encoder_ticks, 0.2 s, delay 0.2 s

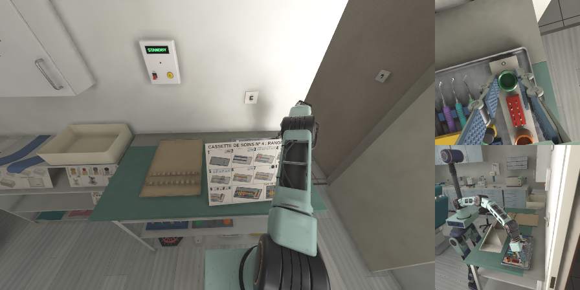R joints 21 71 -21 41 30 59 -39, 710 -321 41, 25 0 -97, -1 -100 0, 31. Torso joints 421. Base. Camera 2 132 682, 72 -3 -69, -4 -100 0
2284,2860,1814,2513,2391,2715,1609,31,421,0,0,2048

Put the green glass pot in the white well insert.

2284,2862,1815,2512,2392,2713,1609,42,421,0,0,2048
